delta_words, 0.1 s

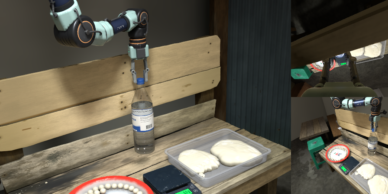R -45 423 1340, 0 100 0, 97 0 26, 30. Camera 742, -2 35 94, 100 6 0

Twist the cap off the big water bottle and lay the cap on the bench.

R left 1 down 6 near 2 tipaway 0 close 30
